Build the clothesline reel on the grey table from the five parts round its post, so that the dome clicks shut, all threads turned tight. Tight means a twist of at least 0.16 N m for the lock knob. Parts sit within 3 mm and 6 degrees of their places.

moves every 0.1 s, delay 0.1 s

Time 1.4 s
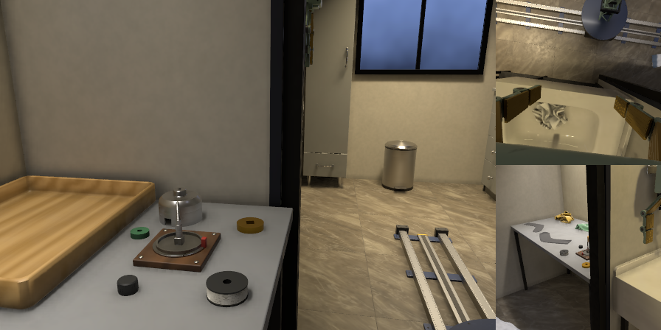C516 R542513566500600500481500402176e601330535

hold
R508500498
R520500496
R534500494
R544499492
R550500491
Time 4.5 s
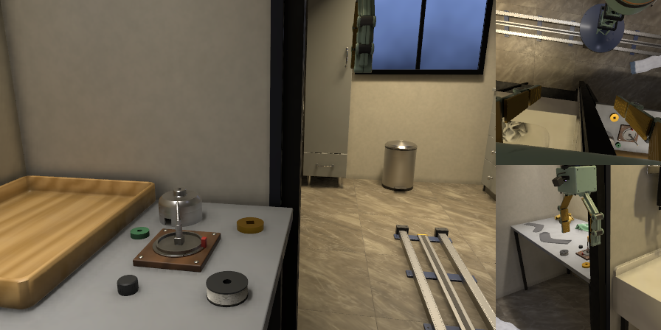C516 R562513486500600500481500402176e603320464

B500566500
B499563500
B499559499
B500554499
B500549499
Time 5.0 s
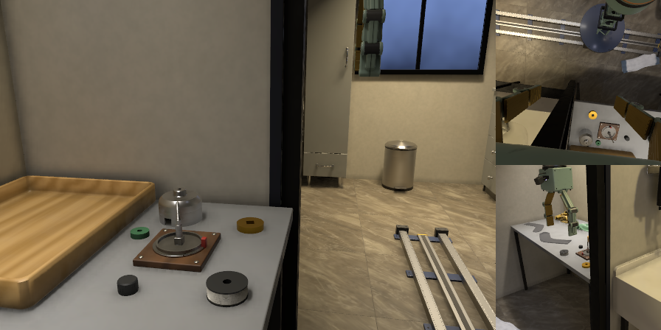C516 R556512454500600500481500402176e597320430

B500543500
B500537500
B500530500
B500522500
B500514500
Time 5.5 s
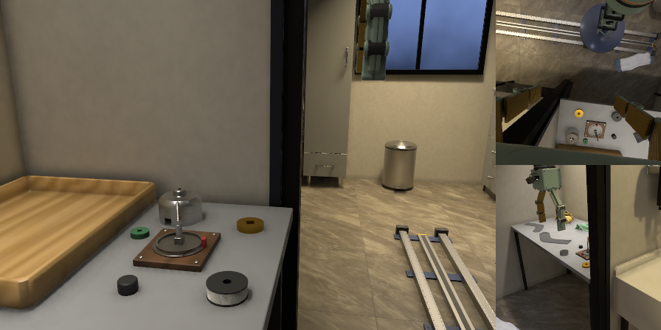C516 R552512434500600500481500402176e593320409

B500507500
hold
hold
hold
hold
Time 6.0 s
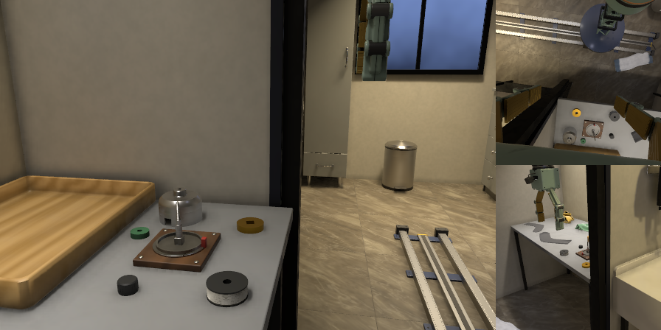C516 R552513432500600500481500402176e592320406

R500488500500500500460
R500475500500500500460
R501462499500500500460
R500458500
R499465500
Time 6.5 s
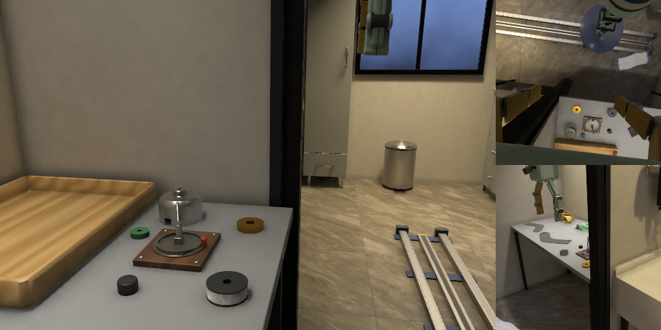C516 R552501432499600501481501402176e600315401

R497478500
R489499501499500499460
R482516501499500499460
R474532502500500499460
R469540502500500500460
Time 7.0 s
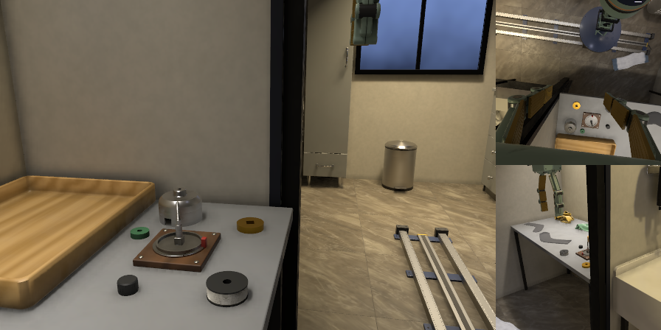C516 R547498432500600500481500402126e603313398

R467543502500500501460
R467543503500500501469
R467544502
R468544501
R468544502
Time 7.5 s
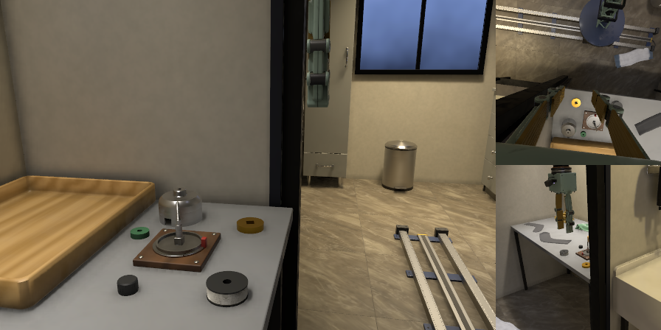C516 R530520433502600499481500402073e578329407

R468544502
R468545502501499503500
R468545502
R469545502
R469545502
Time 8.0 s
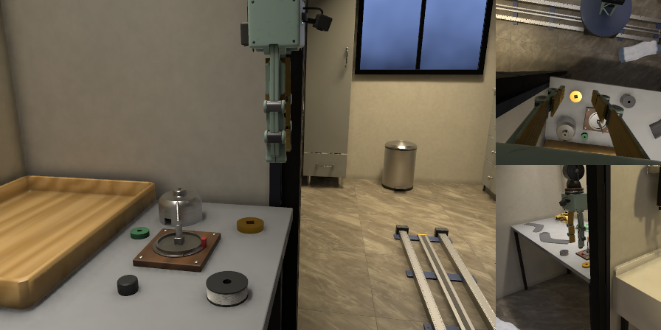C516 R513543434502600499481500402073e556349414

R470545501
R472542502
R478534502
R485525501
R492512500
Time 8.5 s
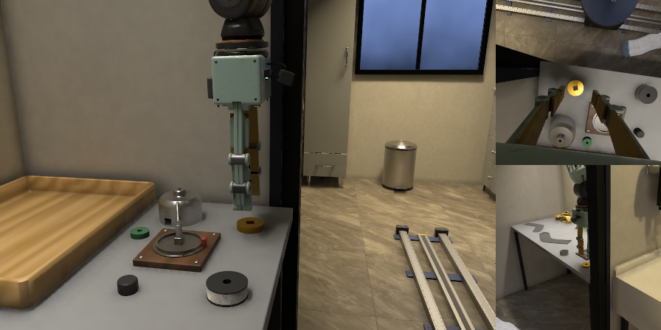C516 R499564435502600499481500402073e540369417

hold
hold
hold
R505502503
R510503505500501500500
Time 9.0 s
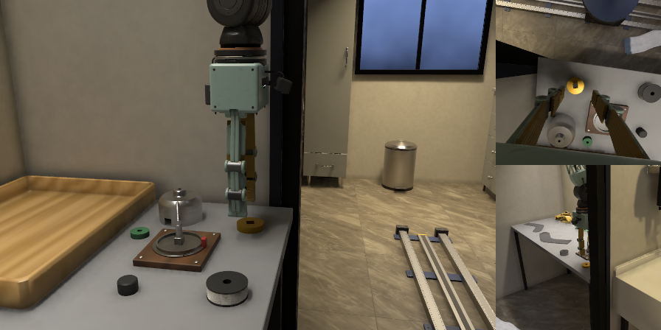C516 R498566435500600500481500402073e538372417

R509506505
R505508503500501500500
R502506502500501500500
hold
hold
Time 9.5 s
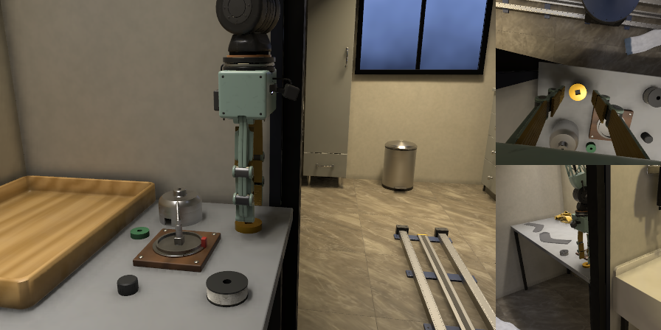C516 R502569437500600500480500402073e538374420

hold
hold
R493499501
R485497503
R477497506
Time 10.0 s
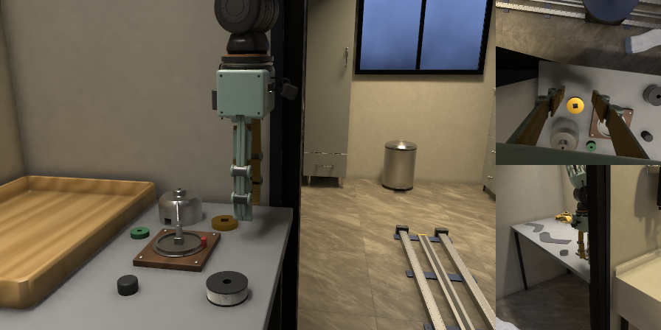C516 R500569437500600500480500402073e538374420

R474498507
R478502506
R485504503
R493504501
hold
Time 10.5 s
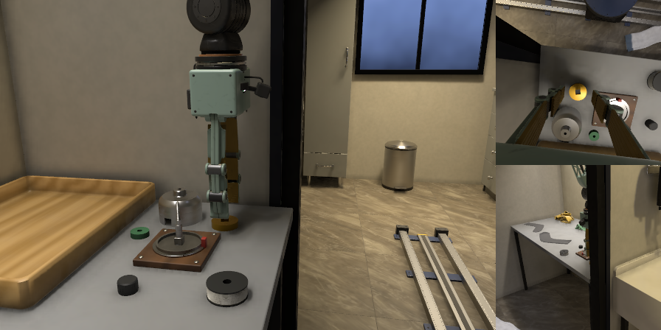C516 R489569440501600500480500402073e535378419

hold
hold
R500506501
R501512501
R501516501
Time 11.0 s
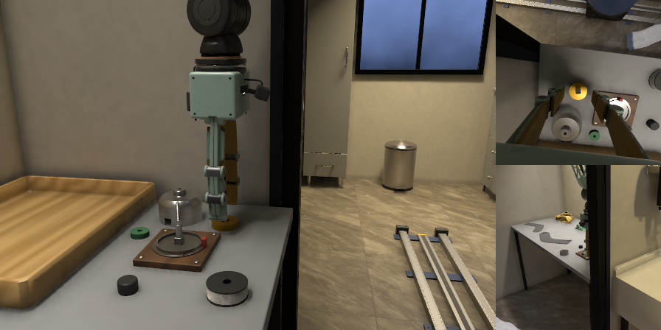C516 R489571440500600500480500402073e535378420

R501514500
R500508500
hold
hold
R500500500500500500467
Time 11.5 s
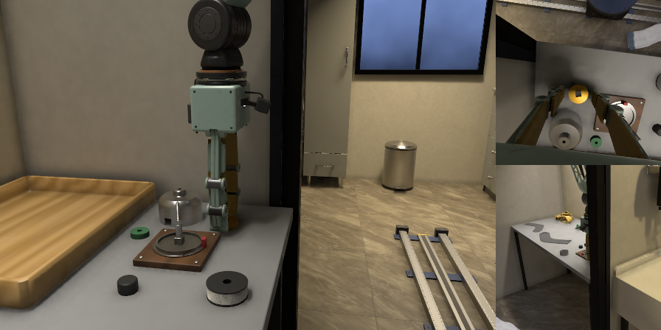C516 R490575440500600500480500402073e533383421

hold
hold
hold
hold
hold
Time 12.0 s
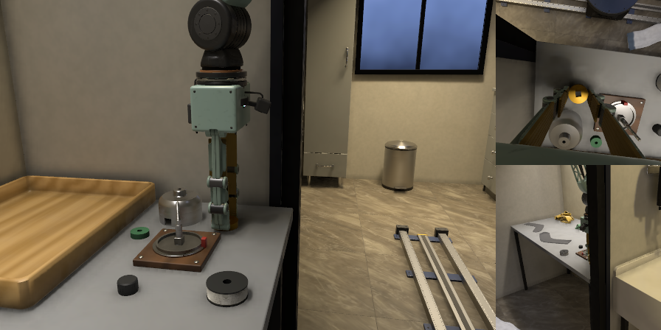C516 R490575440500600500480500402051e533383421

hold
hold
R499489500500501500500
R498477498500502500500
R494465490500504500500
R489461481500505500500
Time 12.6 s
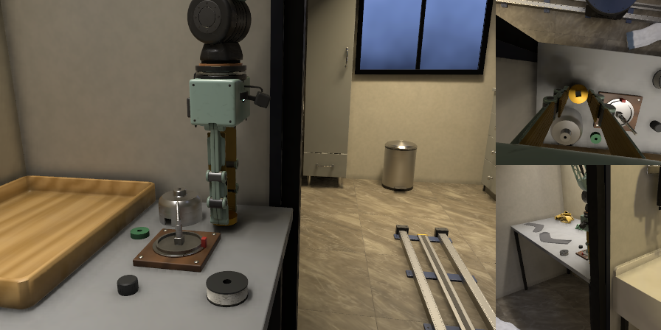C516 R489571440500600500478500402050e534379420

R483462472500506499500
R479465467500506499500
R476472464499506499500
R476476462499505499500
R478484465499505500500
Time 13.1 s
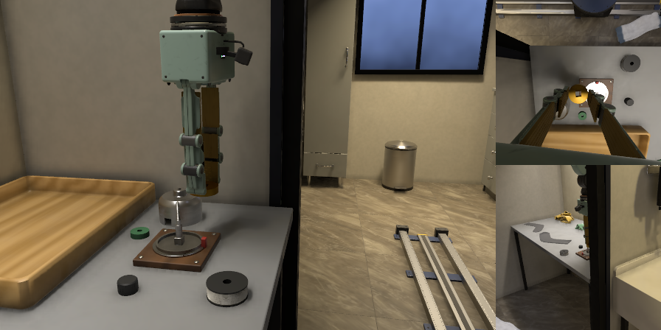C516 R480552426500600501468501405050e537366405

R481493469499506500500
R488504481499505501500
R494511491499503501500
R498510498
hold
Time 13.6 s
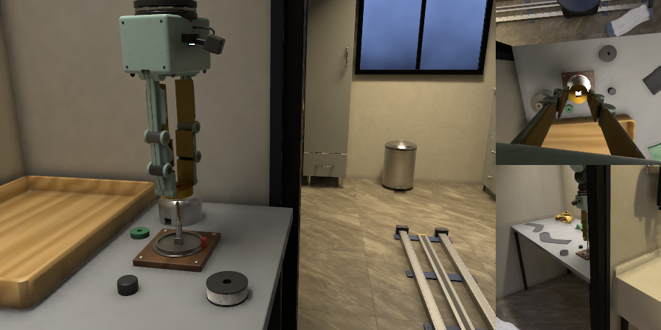C516 R472550413501600501460501408050e534367396

hold
hold
R501505500
R501510500
R501517500
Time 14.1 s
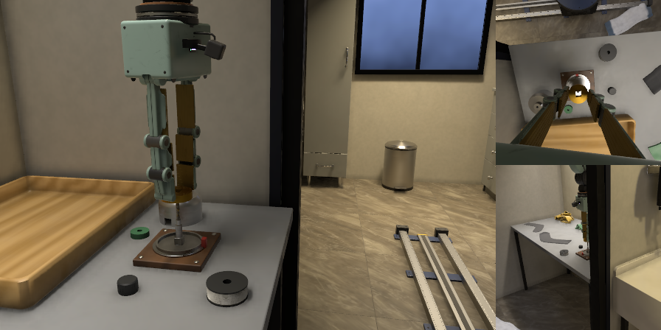C516 R472552413500600500460500408050e533368396

R500520500
R500525500
R500528500
R500526500
R500522500
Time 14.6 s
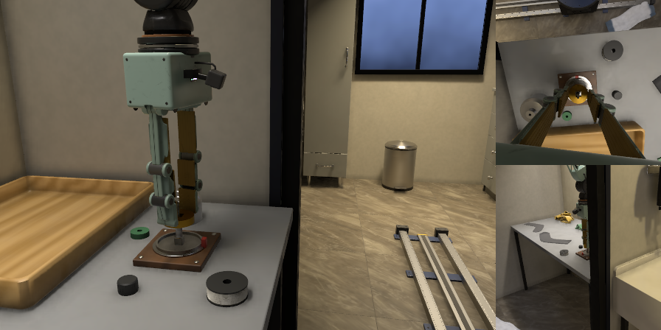C516 R472563413501600500460500408050e528376398

R500517500
R500514500
R500508500
hold
hold
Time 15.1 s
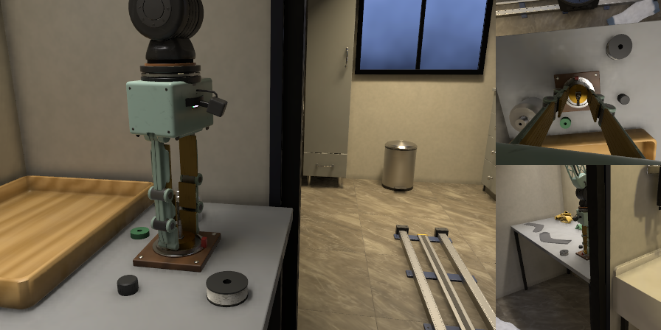C516 R472572413500600500460500409050e525382399

R500501500500500500515
hold
hold
hold
hold
hold
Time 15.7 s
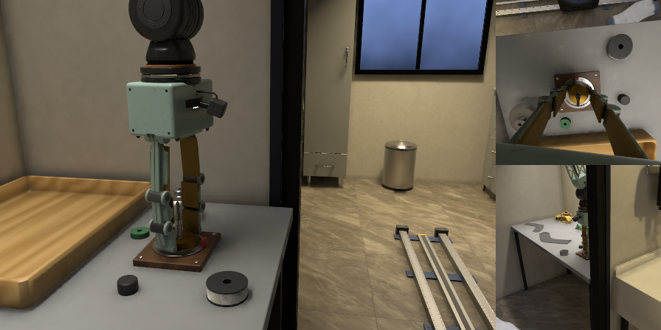C516 R472572413500600500460500409065e525383399

R502495497500500500515
R505487492
R512480481
R520480469
R526485460
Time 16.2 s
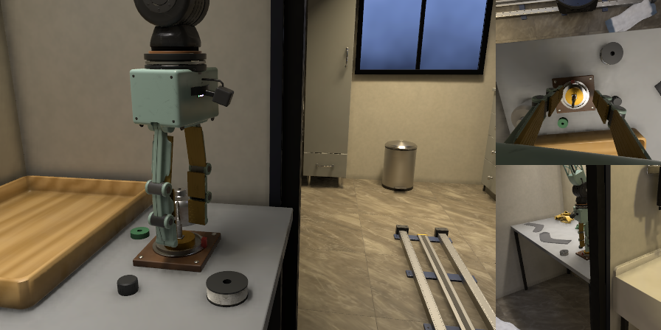C516 R476566408499600500460500409080e527378396

R529490456
R530496455
R529501456
R524507464
R517512475
